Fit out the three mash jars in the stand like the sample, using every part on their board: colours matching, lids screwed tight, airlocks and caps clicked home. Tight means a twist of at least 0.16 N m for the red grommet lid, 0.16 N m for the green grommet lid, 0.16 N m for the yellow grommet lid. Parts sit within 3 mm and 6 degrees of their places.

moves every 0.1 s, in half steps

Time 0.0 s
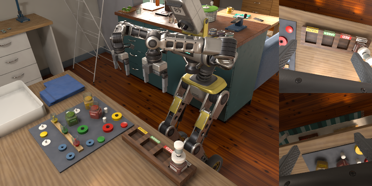C534 R459673572500600500564500423110e463629643 L506643476500600500563500423110e577600471

hold
B500500501
B500500505
B500500510
B500500515
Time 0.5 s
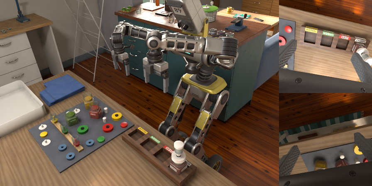C534 R459673570500600500565500424110e462629642 L508643475500600500564500424110e579600471

B500500520
B500500526
R501500498 B500500531
L503500499 B500500535
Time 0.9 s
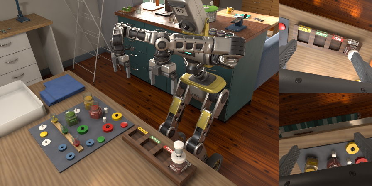C534 R460673563500600500569500428110e458629633 L514643471500600500569500428110e587600471

B500500539
B500500543
B500500548
B500500552
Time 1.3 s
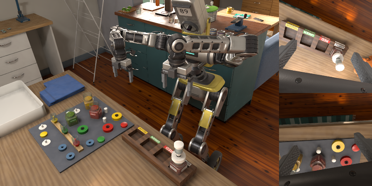C534 R463673546500600500579500439110e451629617 L531643463500600500579500438110e601600474

B500500556
B500500560
B500500564
R501500498 B500500567
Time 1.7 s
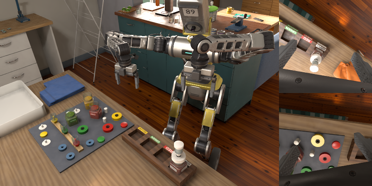C534 R471673527500600500589500454110e447629593 L552643457500600500589500454110e620600480

B500500570
B500500573
L503500499 B500500575
B500500577
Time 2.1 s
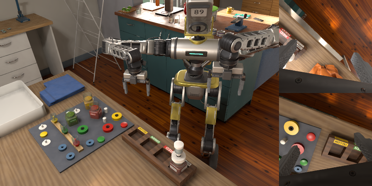C534 R485673505500600500597500475110e446629564 L580643455500600499597500475110e641600493

L500500500 B500500579
B500500581
B500500583
B500500584
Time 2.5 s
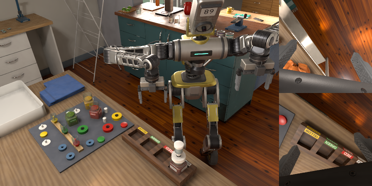C534 R506673485500600500600500500110e454629533 L610643460500600499600500499110e660600511

B500500585
B500500585
B500500585
B500500585
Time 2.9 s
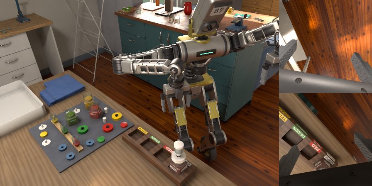C534 R533673470500600500597500526110e470629503 L640643473500600499597500525110e674600536

B500500585
B500500585
B500500583
B500500582
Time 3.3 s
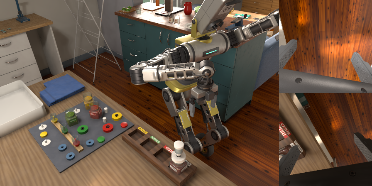C534 R559673463500600500588500547110e493629479 L662643490500600499589500547110e682600563

B500500581
B500500579
B500500576
B500500574
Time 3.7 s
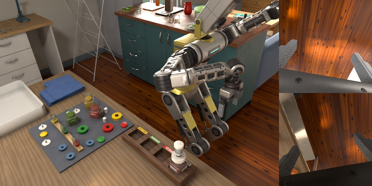C534 R587673463500600500574500567110e519629462 L681643514500600500575500567110e683600589

B500500571
B500500568
B500500566
B500500562
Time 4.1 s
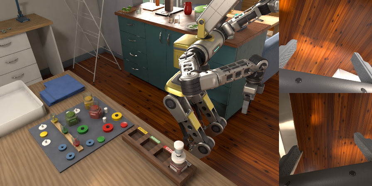C534 R614673469500600500556500583110e545629453 L693643542500600500556500583110e678600611

B500500558
B500500554
B500500551
B500500547
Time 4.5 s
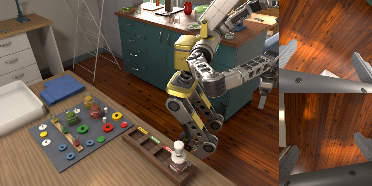C534 R632673477500600500541500591110e567629449 L698643562500600500542500591110e671600628

R498500499 B500500542
B500500537
L499500497 B500500533
B500500528
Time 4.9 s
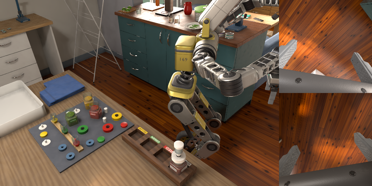C534 R644673485500600500530500595110e582629449 L699643577501600500531500595110e664600639

B500500523
B500500518
R498500499 L501500498 B500500513
B500500508
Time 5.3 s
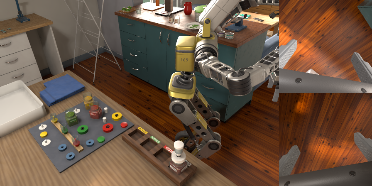C534 R649673489500600500525500597110e589629450 L699643584501600500525500597110e661600644

hold
hold
hold
B497500498
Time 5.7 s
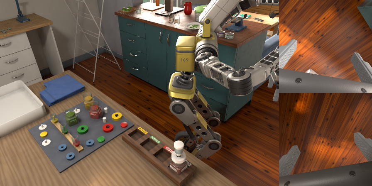C534 R649673489500600500524500597110e590629450 L699643584500600500525500597110e661600644

B489500492
B477500483
B464501473
L496498498 B454502465
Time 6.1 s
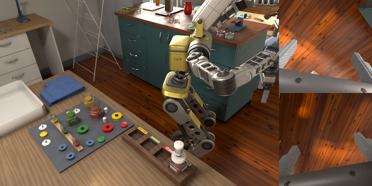C534 R636673488500600500529500596110e575629452 L690643580500600500529500596110e655600642

R496498500 B446502459
B441502455
R498500499 L498498499 B438503452
B437503451
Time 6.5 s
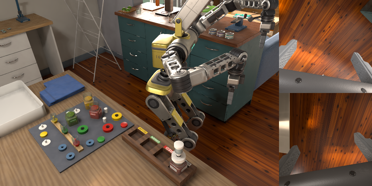C534 R594673488500600500543500590110e533629461 L662643571500600500544500590110e639600638

B438503453
B442502456
B449502461
B458501467
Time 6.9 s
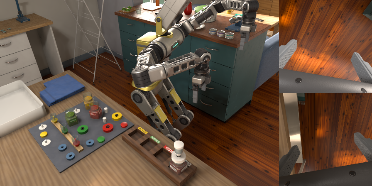C534 R558673494501600500555500584110e493629475 L636643568501600500555500584110e622600637

B468501475
B479501484
R504500500 L504502502 B491500493
B494500496
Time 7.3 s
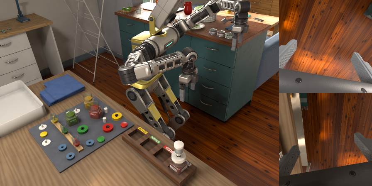C534 R548673497500600500558500581110e478629483 L628643568501600500558500581110e615600638

B485500493
B472500486
B460500480
B450501475
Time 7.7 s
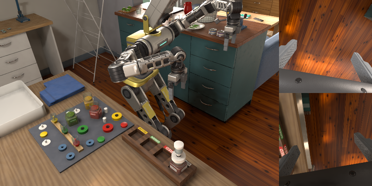C534 R532673503500600500562500579110e465629490 L616643570500600500562500578110e608600640

R497500501 B443502472
L497498501 B438502469
B436502468
B437502468
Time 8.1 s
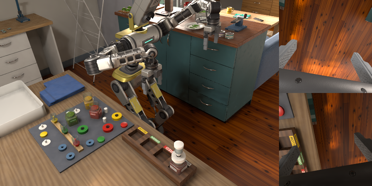C534 R500673519500600500569500572110e433629512 L590643577500600500569500572110e589600647

B440501470
B445501472
B452501476
B461501481
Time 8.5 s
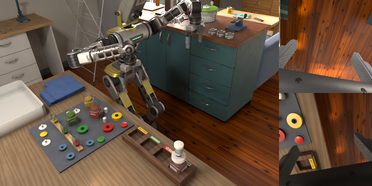C534 R474673535500600500575500567110e405629534 L569643585501600500575500566110e573600655

B472501486
R503502497 L503502499 B484500492
hold
hold
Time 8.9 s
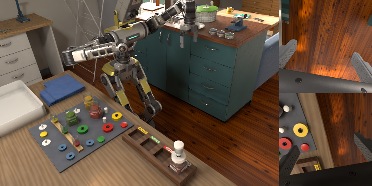C534 R468673539500600500576500565110e397629542 L564643587501600500576500565110e567600659

hold
hold
R499498502
hold
hold
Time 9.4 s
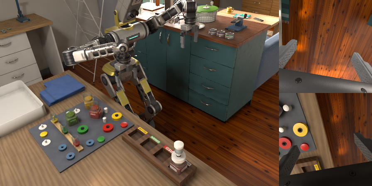C534 R468673539500600500576500565110e397629541 L564643587500600500576500565110e568600659

hold
R503498497
R509496489502504496500
R520490478503510488500
R532484468504514482500e504516495
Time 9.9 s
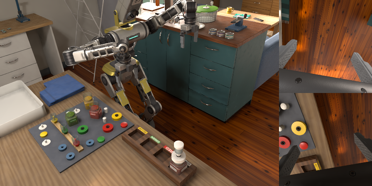C534 R471672536504600501578496562110e398629541 L564643587500600500576500565110e568600659

R538478453505518478500e508524492
R545476439508524473500e512522492
R546470426510528467500e512524492
R540468415514532464500e512528492
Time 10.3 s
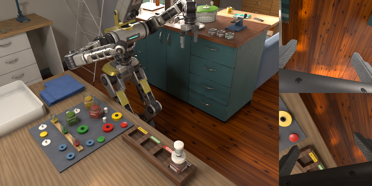C534 R480666523525597505585476547110e400634539 L564643587500600500576500565110e568600659

R531470405514538463500e510534493
R520476395514540463500e506538496
R505484391516542463500e508540497 Le501502498
R490494389518544464500e504540500
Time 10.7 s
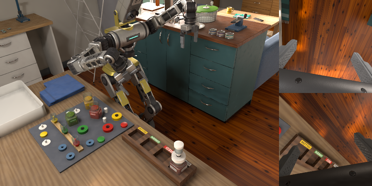C534 R484661501552585505584448517110e403642538 L564643587500600500576500565110e568601659

R476506391520546465500e503538499
R465516397520544470500e501538503
R455526408518540473500e502536501
R453532422516536479500e498532504
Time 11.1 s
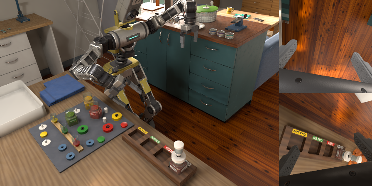C534 R477664479571571497569430482110e404650538 L564643587500600500576500565110e568601659

R454532436514530484500e498524505
R462528453510524487500e496518505
R474520471508516492500e495512507
R486512487503510497500e497510501
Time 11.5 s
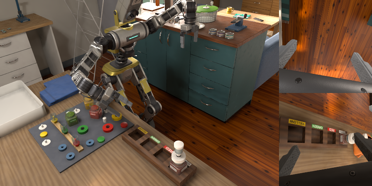C534 R469670468576564490557426464110e403654539 L564643587500600500576500565110e568601659

R495504496e498504499
R500500500500500500500
hold
hold
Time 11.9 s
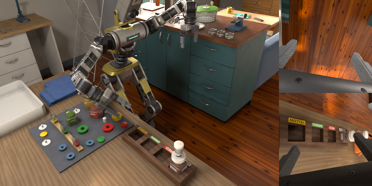C534 R468670468576564489556426463110e403655539 L564643587500600500576500565110e568601659

R501498498
R504490491495502496500
R509474475487504490500
R512454457479508484500
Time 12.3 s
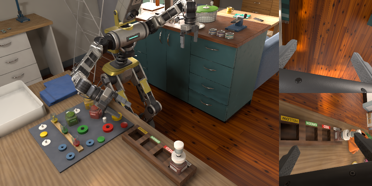C534 R469668465578560485553423465110e404655539 L564643587500600500576500565110e568601659

R516432439469514477500
R512412424461520470500e525504493
R502394411456526465500e534504493
R487384402453534464500e536500494
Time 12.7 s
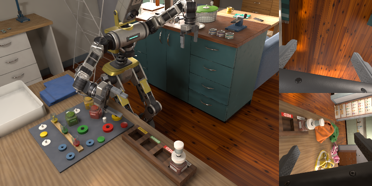C534 R471649449585535460531406483110e409654537 L564643587500600500576500565110e568601659

R468380400449542462500e536502494
R447386402451550463500e540504494
R428402405457556463500e544502495
R414424412464560467500e545498498
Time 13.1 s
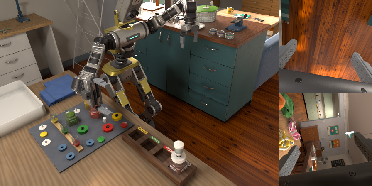C534 R458623426564489424501401516110e418654536 L564643587500600500576500565110e568601659

R407456424474564471500e545500496
R408488435485566476500e547500499
R416518447496564481500e548498500
R432542461505558485500e546498501
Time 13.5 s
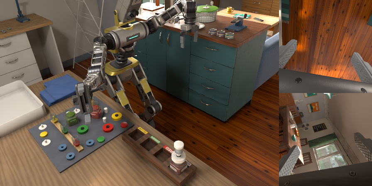C534 R441621414526473407495404526110e428653535 L564643587500600500576500565110e568600659

R451560472512552488500e543494502
R468568484515546491500
R484568493518538495500
R494564499519530497500
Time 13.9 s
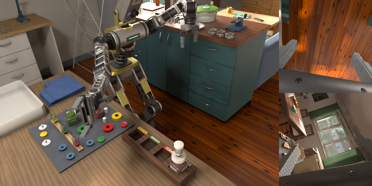C534 R434635410491483402496402518110e436652536 L564643587500600500576500565110e568601659

R501552503518522499500
R505540504513516499500
R503524503509510500500
hold
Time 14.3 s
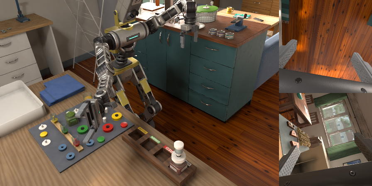C534 R434644411479493402497400508110e440651536 L564643587500600500576500565110e568601659

hold
hold
R494498499499502497500
R477492503498508490500
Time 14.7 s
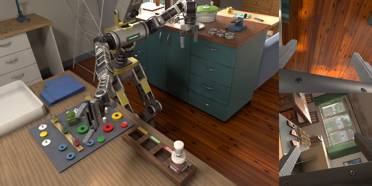C534 R434643411478493403496400508110e440651536 L564643587500600500576500565110e568601659

R453486508498518479500
R429482517499528467500
R405486526500538456500
R392500537502546446500
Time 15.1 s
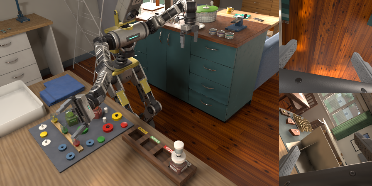C534 R416640415454502411471405513110e440648536 L564643587500600500576500565110e568601659

R383518551505552434500
R391542568508554427500
R412566581515556421500e504466500 Le500500500
R442586590521556418500e500458500
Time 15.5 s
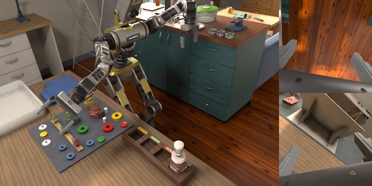C534 R394651431435542437431433527110e440642536 L564643587500600500576500565110e568601659

R476596599527554416500e496462500
R512598602532548418500e497464501
R544588598535540421500e497464501
R566570593537532427500e493466501
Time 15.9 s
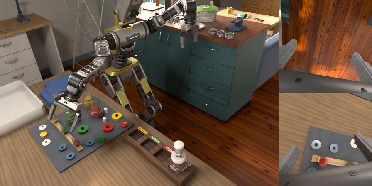C534 R399671452459587472413473542110e440634536 L564643587500600500576500565110e568601659

R576552584535526435500e493470501
R575534573533520445500
R568520559528512456500
R550510544521508468500
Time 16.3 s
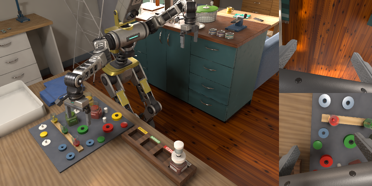C534 R414678466494600496413497550110e440629537 L564643587500600500576500565110e568601659

R532504527513504480500
R513500510
hold
hold
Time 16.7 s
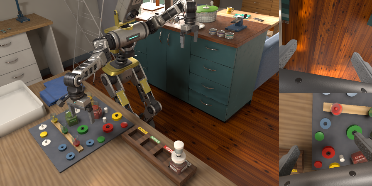C534 R417678468500600500414500551110e440628537 L564643587500600500576500565110e568601659

R500518500501500498495
R500542500501500498460
R498576499500500500460
R500602500500500500481
